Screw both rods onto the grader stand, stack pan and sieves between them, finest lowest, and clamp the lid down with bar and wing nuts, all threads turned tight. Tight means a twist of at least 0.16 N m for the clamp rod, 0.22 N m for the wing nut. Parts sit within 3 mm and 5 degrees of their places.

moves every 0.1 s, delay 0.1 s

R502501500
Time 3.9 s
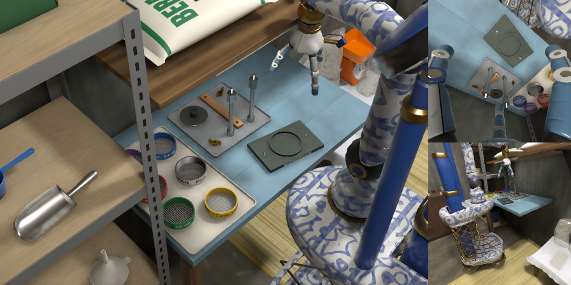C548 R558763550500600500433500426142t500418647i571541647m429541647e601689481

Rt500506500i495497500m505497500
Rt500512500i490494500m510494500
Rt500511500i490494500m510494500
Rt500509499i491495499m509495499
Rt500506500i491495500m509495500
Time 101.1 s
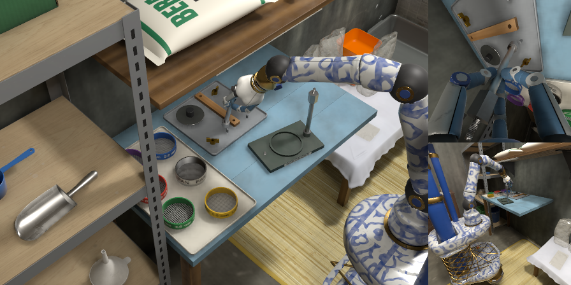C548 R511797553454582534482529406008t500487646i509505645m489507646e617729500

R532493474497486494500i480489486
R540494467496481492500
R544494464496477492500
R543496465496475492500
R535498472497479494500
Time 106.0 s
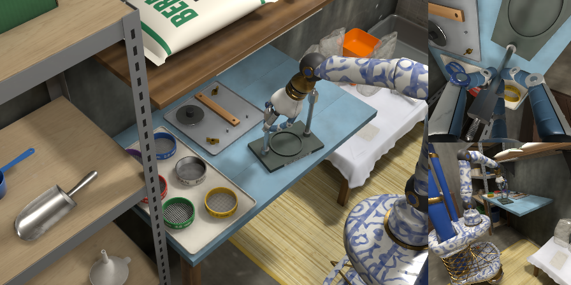C548 R536798529462592504536519409008t500487646i509505645m489506646e633723487

R502500500t499520489i485490490
R503499500t499520489m522483483
Rt499520489
Rt499520489
Rt498520488i485491490
Rt498520488m522483482
Rt498520488
R503499499500508500500t498520488
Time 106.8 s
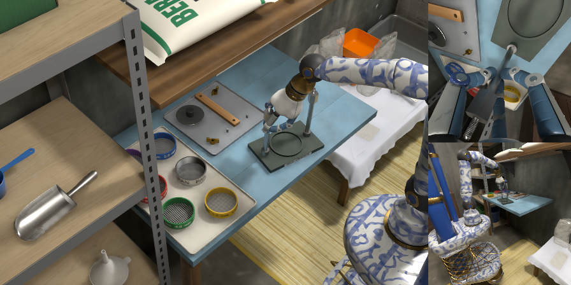C548 R536798529462592504536519409008t500486646i508505645m489505646e633723487

R503499498500520500500t498520488i486491490
R503500497500533500500t498520488
R502500496499544500500t498520488
R501499495499550501500t498520488i486491491m522483483
R501499495500552501500t498520488i487491491
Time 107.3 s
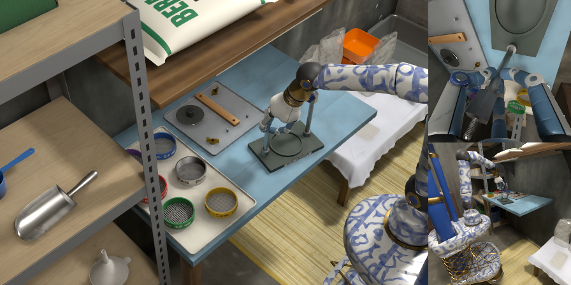C548 R536798529470593522485518403008t500486646i508504645m488505646e632723485

R501500496500552500500t498520488
R500500497500553500500t498520488i488492492
R500500497500553500500t498520488
R500500498500552500500t498521488
R499500499500553500500t498521488
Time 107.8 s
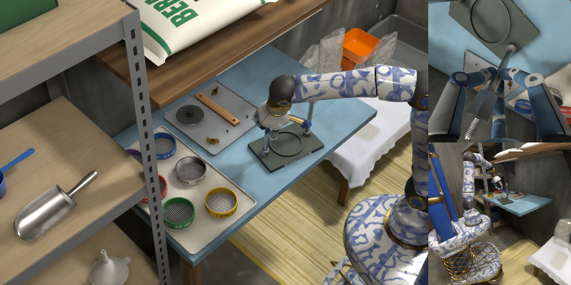C548 R535798528500593538413519455008t500487646i508505645m488506647e617727494

R499500500500553500500t498521488
R501500499500538500500t498520488
R502498498500517499500t498519488
Rt498520488
R503498498t498520488i488490492
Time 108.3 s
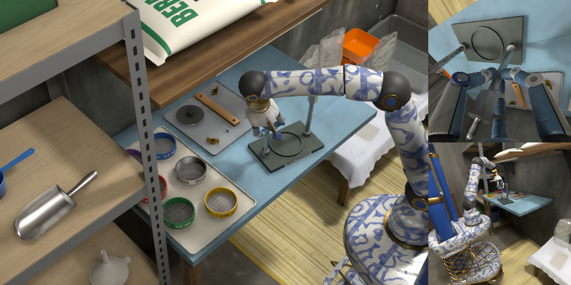C548 R535798528523592530403519515008t500487646i508506645m488507647e605733499

Rt498520488
Rt498520488m522481482
R503500499t498520488
Rt498520488
Rt498520488
R503500499500500500500t498519488i489491492
Rt498519488
Rt498519488
R502500499t498520488i489491493
Rt498519488m522481481
Rt498519489
Rt498519489
Rt498519489
Rt498519489
Rt498519488
Rt498514492i492494495m517487488
R503499498t500504498i498498499m505496497
R503498498t500499500i501500500m499500500
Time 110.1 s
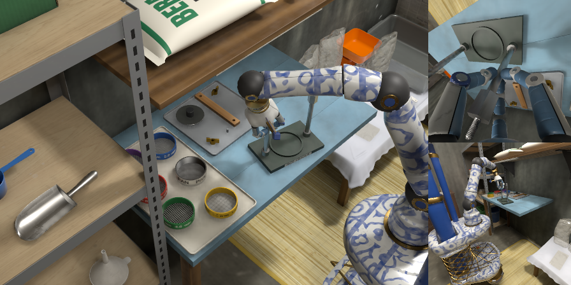C548 R535798528523592531403519515009t500487646i509506645m488507647e605733498

R503498498t500499500i501500500m499500500
Rt500498500i502500500m499500500
Rt500497500i502501500m499500499
Rt500493500i507504500m496502498
Rt500488500i512507500m490505498
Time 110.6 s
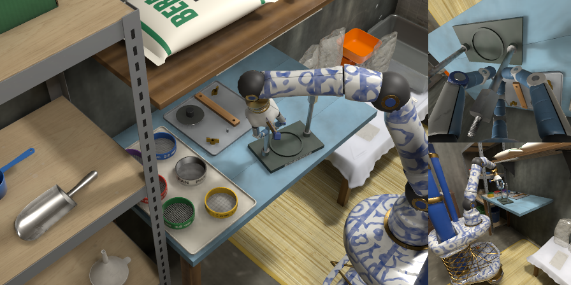C548 R535798528523592531403520515017t500482646i512507645m484510647e605733498

Rt500489501i513507501m487506499
Rm492504500
Rm497502501
Rm501500501
R502500500499497500500t500499500
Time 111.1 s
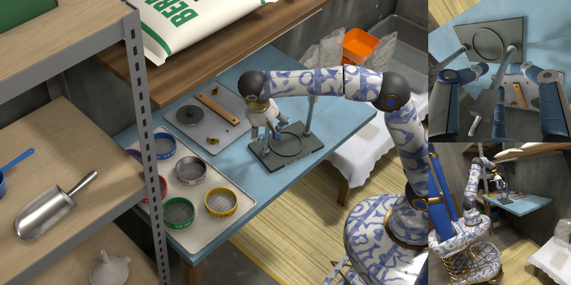C548 R535798528523592531403520515041t500472647i524514646m474515647e605733498

R503500501494487501500
R504499501490475501500
R505498502486461501500
R504497502485451502500
R504496503488446501500
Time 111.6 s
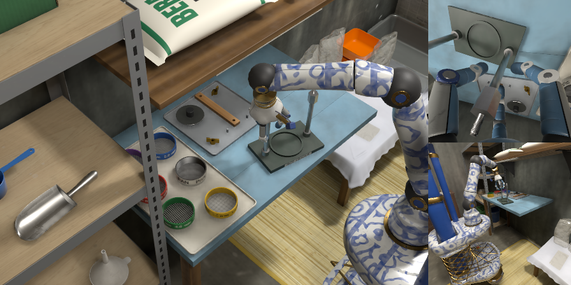C548 R535797528508597521410516461041t500471647i525514646m475515647e614730499

R503495502491444500500
R503496501494444500500
R504495501496444500500
R504493500499443499500
R503490500502444498500
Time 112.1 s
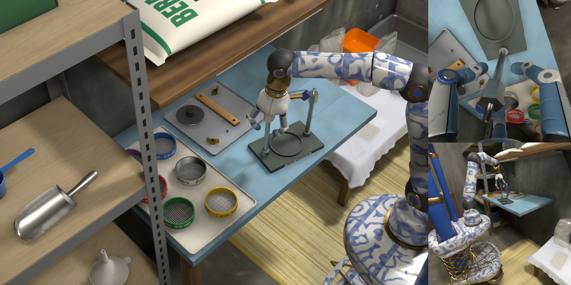C548 R535794528493599510487509401041t500471647i525514646m475515647e622727500

R502488500504443496500
R502487500504443495500
R503487501505443495500
R503487501505446495500
R503490500504457496500e491507516
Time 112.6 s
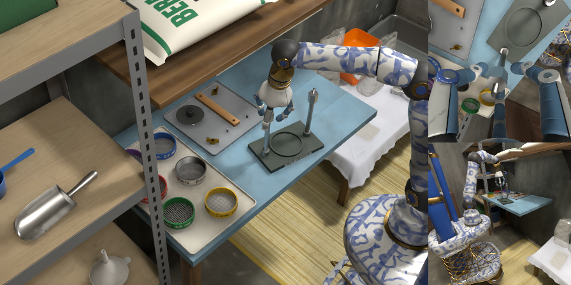C548 R535787528491599509577512438041t500471647i525514646m475515647e623727502

R503494500503470497500
R503497501501485499500
R502499500500495500500
hold
hold
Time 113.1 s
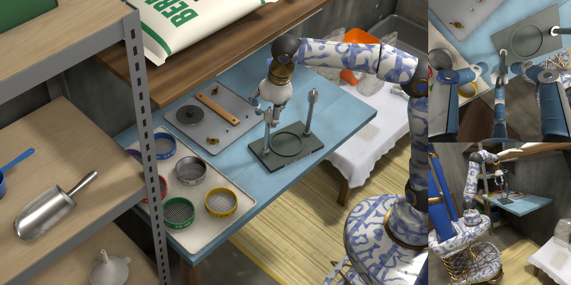C548 R535785528491599509592511462041t500471647i525514646m475515647e623728504

R503500501t500504500i498499501m503498500
R503500501500501500500t500510500i493496501m508495500
R503500501500503500500t500513500i490494500m511494500
R503500501499506501500t500512500i488493500m511494500
R503501500498514502500t500503498i496498498m504498498
R504501500498525502500t500508494i489493493m508495494
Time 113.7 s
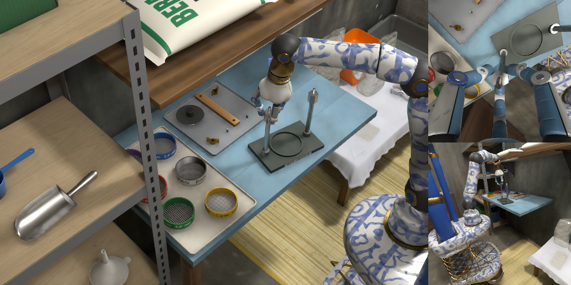C548 R535785529491599509587512452024t500480649i518510649m484510648e623728504

R503501500496540503500t500514491i483490488m514491489
R503500500495552505500t500515492
R503499499495558506500i484493491
R503499499495559506500m512491492
R503499499494559506500
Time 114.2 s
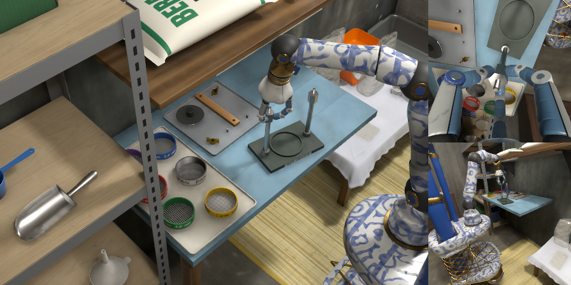C548 R535785529492599509515510402020t500481646i516508645m485509645e622727500

R503499499494560506500i485493492m513490492
R503499499494560506500
R503499499494559506500
R503499499494559506500
R503499499494560506500t500512494i487493493m515489490
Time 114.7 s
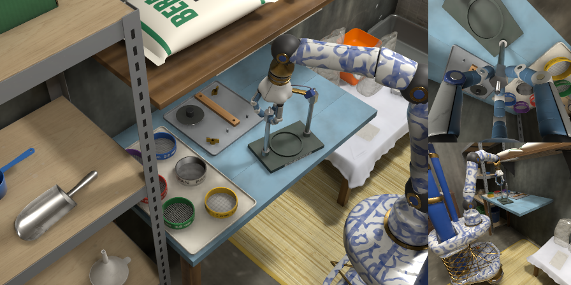C548 R535785529492599509419498441020t500482645i515509645m484509646e621727498

R503499499495560506500
R502499499495559506500
R502499498494559506500
R502499499494560507500
R502499499495560507500t500510496i487491492m516488489
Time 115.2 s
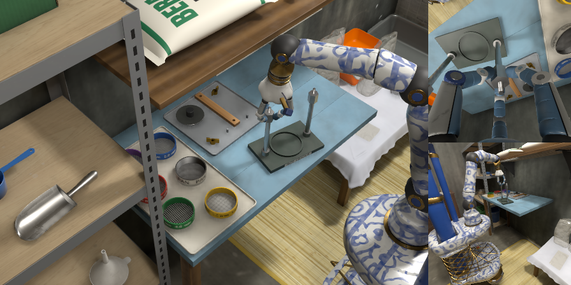C548 R535785529492599509407490534020t500483644i515510645m484510646e621727496

R502499499495560506500
R502499499494559506500
R502500499494559507500i485491491m514488490
R502499499495560507500
R502499499495560506500
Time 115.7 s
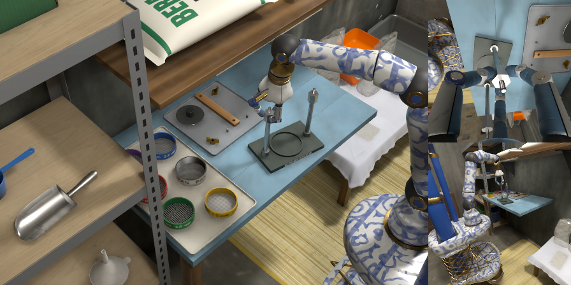C548 R535785529492599509499491600020t500483644i517509646m485510645e620727494

R502499499495560506500
R502500499495560506500i483492490m512488492
R502500499495560506500
R502499499495560506500
R502499499495559506500
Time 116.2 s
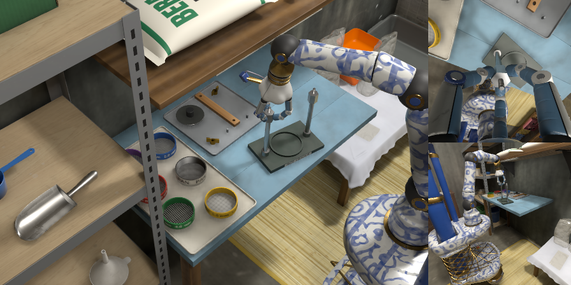C548 R535785529492599509588503547020t500482645i517509646m486509644e619727492

R502500499495555506500
R502500499497535504500i483494491m511489493
hold
hold
hold
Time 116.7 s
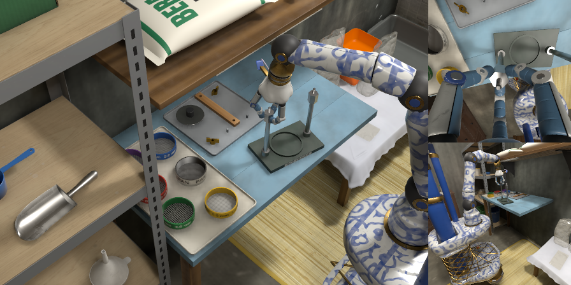C548 R535786529492599509600509495020t500481646i517508645m486509644e619726492

Rt500506497i491497496m505494497
R502499499501497500500t500501500i499500500m501500500
R502499499501492500500t500499500i501500500m499500500
R502500499501486499500t500499500i501501500m499501500
R502501500502474498500t500498499i501501499m498501499
R502501500504462497500t500498499i502501499m498502500
R502500501505452496500t500493500i506502500m493504501
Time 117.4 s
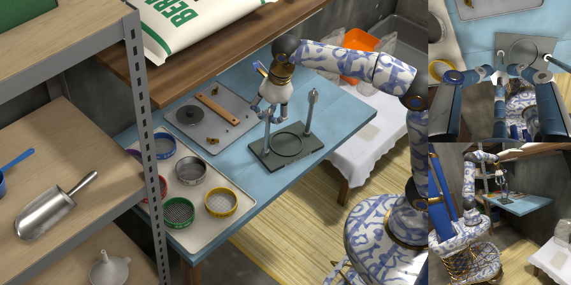C548 R535785529491599509597506525026t500478646i520511646m484510644e620726492

R502500500505444495500i506503500m493504502
R502501500505440494500i505503501m494503502e491504510
R502501500506440494500i502502500m496502501
R502500501506440495500i500501500
R502500500505440495500
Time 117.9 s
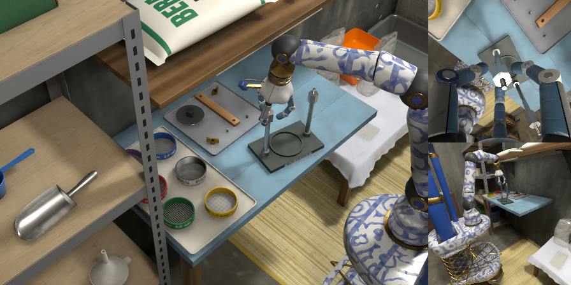C548 R535785529492599509529493596041t500471646i526514646m476514646e620726494

R502501501505440494500
R502501501506439494500
R502501501506439494500
R502500500505440494500
R502501500505440494500
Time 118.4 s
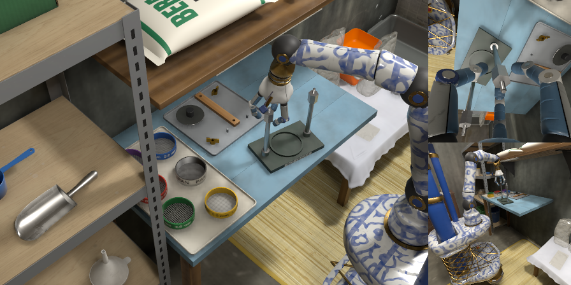C548 R535785529492599509428488568042t500471646i525515646m475514646e621727495

R502501500505440495500
R502500500505440495500
R502500501506440494500
R502501500506440494500
R502501500506439495500
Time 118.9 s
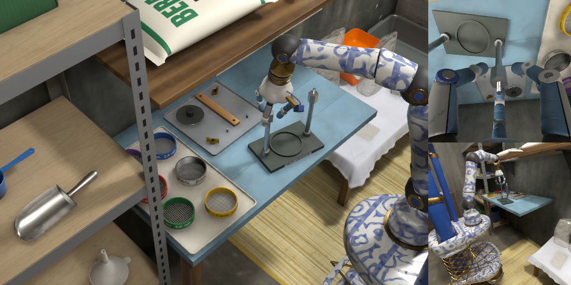C548 R535785529492599509406495466042t500471646i525515646m475514646e621727497

R502500500505439495500
R503500500505440494500e492505514
R502501500506440494500
R502501501506440495500
R503500500505440495500
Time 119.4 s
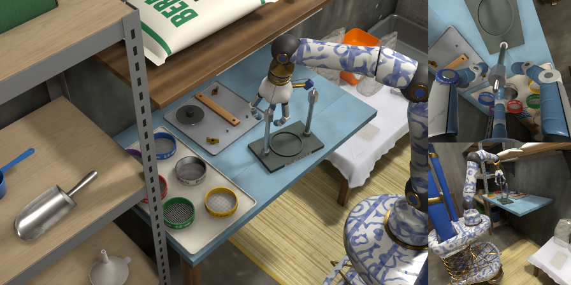C548 R535785529492599509487508401042t500471646i525515646m475514646e622727500

R503500500505439494500
R503501500506440495500
R503501500506444495500
R503500501503464497500
hold
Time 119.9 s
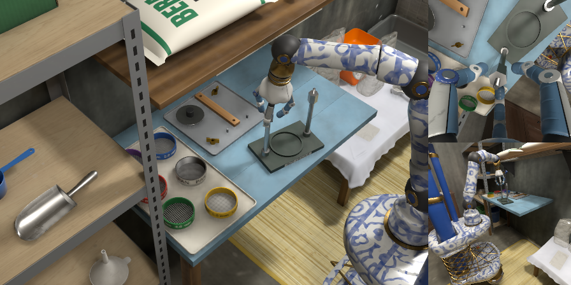C548 R535785529492599509579512440042t500471646i525515646m475514646e623728503

hold
hold
Rt500505500i496497500m504498500
R503501500500501500500t500510500i491495500m509495500
R503501500500503500500t500511500i490494500m509495500
